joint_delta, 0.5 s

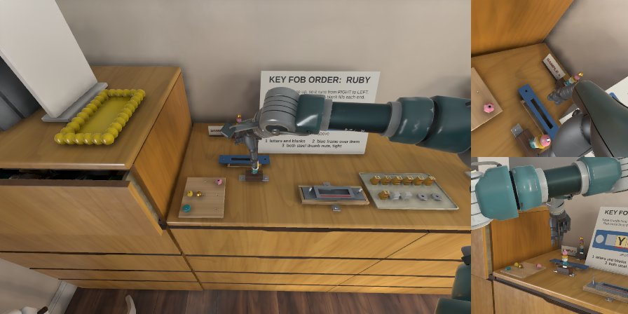R joints 104 41 -104 113 -113 59 -123, 545 -36 144, 0 -1 -100, 92 39 0, 94, tips 16 -7 124, 24 101 126, 6 102 125, -10 40 66, -21 39 60. Torso joints 853. Base. Head 0 46. Camera 135 -4 545, 70 0 -72, 0 -100 0

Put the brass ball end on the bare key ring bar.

R482416509517447552629456t499524500i500479500m500476500r500500500l500500500 B500500500
